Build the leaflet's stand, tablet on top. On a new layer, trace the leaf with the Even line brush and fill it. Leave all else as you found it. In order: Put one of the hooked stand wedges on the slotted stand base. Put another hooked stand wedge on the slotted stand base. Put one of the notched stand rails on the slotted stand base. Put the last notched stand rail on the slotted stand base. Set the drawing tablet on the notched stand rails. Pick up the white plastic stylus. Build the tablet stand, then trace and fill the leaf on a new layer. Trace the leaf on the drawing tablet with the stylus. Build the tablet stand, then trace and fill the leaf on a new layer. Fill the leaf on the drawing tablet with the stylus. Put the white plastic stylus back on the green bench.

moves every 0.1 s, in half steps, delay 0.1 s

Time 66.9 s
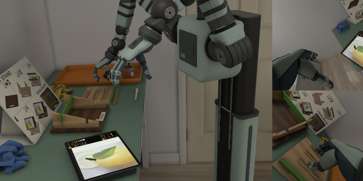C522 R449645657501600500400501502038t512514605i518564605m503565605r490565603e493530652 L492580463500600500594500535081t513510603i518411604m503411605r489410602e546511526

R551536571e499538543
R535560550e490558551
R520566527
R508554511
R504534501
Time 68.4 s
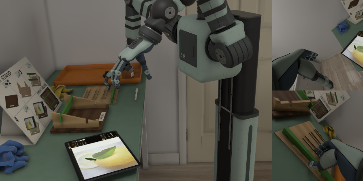C522 R458665671501600500400501503031t513518605i518561605m503561605r490561603e493548670 L492580463500600500594500535081t513510603i518411604m503411605r489410602e546512526

R502520502t500508498i500496499m500498499
R502506500t500501500i500499500m500499500
Rt500504499i500497500m500498500
Rt500497501i500501501
hold
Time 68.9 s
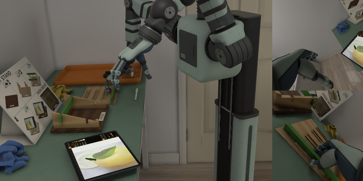C522 R458668671501600500400501503023t513523604i518558605m504559605r490559602e493553672 L492580463500600500594500535081t513510603i518411604m503411605r489410602e546512526

Ri500501500
Rt500502500i500496500m500497500r500496500
Rt500505500i500494500m500495500r500494500
Rm500495500
Rt500505500i500494500m500495500r500494500
Rt500505500i500494500m500495500r500494500
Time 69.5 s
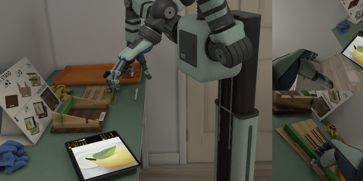C522 R458668671501600500400501503016t513525605i518553606m504553605r490554603e493553672 L492580463500600500594500535081t513510603i518411604m503411605r489410602e546512526

Ri500494500m500495500r500494500
Rt500505500i500493500m500495500r500494500
Rt499500500m500495500r500494500
Ri500499499m500495500r500499499
Rt500506498i500495498m500499499r500498499
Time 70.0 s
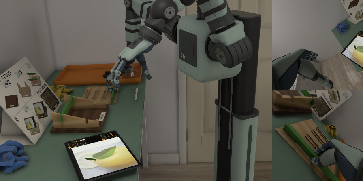C522 R458668671501600500400501503008t513527605i518547607m504547606r489546603e493553672 L492580463500600500594500535081t513510603i518411604m503411605r489410602e546512526

Rt501512497i499494498r500498499
Rt501513496i499493498r500499500
R504494499m500499499
R504486499t501511497m500498499r500497499
R502472500
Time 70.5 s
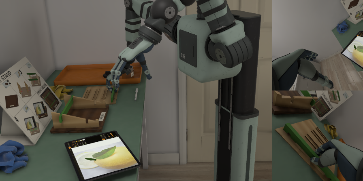C522 R458668671501600500400501502006t513528605i517546606m503548605r489547603e493552672 L492580463500600500594500535081t513510603i518411604m503411605r489410602e546512526

R502452498
R502440498
R504434497
R504448499
R502474500
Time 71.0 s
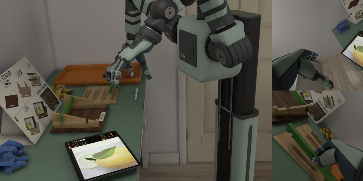C522 R458655671501600500400501503006t513528605i517547606m503547605r489545603e494541665 L492580463500600500594500535081t513510603i518411604m503411605r489410602e546512526

hold
R502500500
hold
R502496491
R498490478500498500500
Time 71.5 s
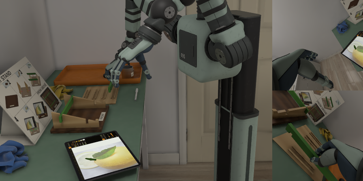C522 R458653671501600500400501503006t513528605i517547606m503547605r489545603e494539664 L492580464500600500594500535081t513510603i518411604m503411605r489410602e546512526

R492486459
R485484436e492482471
R479486419e484482460
R475490407498498500500e475486448
R476496403e467492439
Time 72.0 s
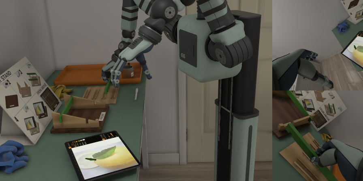C522 R454650656501600499400501502006t513528605i517547606m503547605r489545603e492535657 L492580463500600500594500535081t513510603i518411604m503411605r489410602e546512526

R476498401
R476496401
R477498400498498500500t499511497i500492497
R476498401
R474498403498498500500
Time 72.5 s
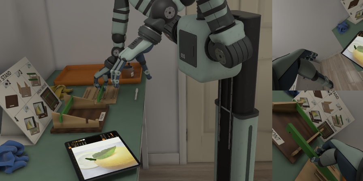C522 R447650630501600498400501500006t513528605i518546606m503547605r489545603e484533639 L492580463500600500594500535081t513510603i518411604m503411605r489410602e546512526

R476498401
R476498401
R476500405498498500500
R478500411
R484506432
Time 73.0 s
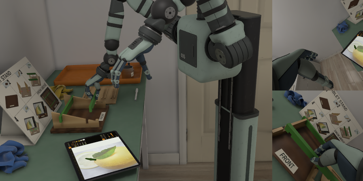C522 R439650605500600497400500499006t513528605i518546606m503547605r489546603e481534615 L492580463500600500594500535081t513510603i518411604m503411605r489410602e546512526

R490516459
R497518484
hold
hold
R502498502
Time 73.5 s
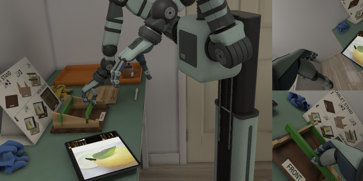C522 R437653597500600497400500499006t513528605i518546606m503547605r489546603e480538606 L492580463500600500594500535081t513510603i518411604m503411605r489410602e546512526

hold
hold
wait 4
R502502500502502498500t500511496m500499500r501498499
R500504498502504498500
R500506498502504498500
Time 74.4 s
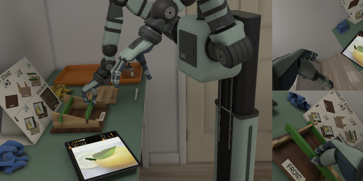C522 R437654597501600497400501499006t513528605i518546606m503547605r489546603e480538606 L492580463500600500594500535081t513510603i518411604m503411605r489410602e546512526

R502508498502504498500
R502508500502502500500
R502510502
R502510502
R502510502
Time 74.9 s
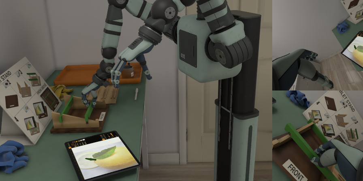C522 R437656597502600498400502502006t513528605i518546606m503547605r490546602e479540604 L492580463500600500594500535081t513510603i518411604m503411605r489410602e546512526

R500508500
R500506500
R498502500
R496500501
R498502502
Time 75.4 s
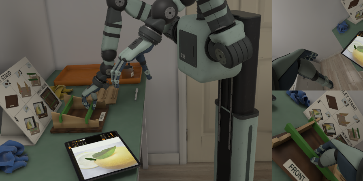C522 R436658597502600498400502502006t513528605i518546606m503547605r490546602e478542603 L492580463500600500594500535081t513510603i518411604m503411605r489410602e546512526

R500504502
R502508502
R502512500
R504514499
R502514500
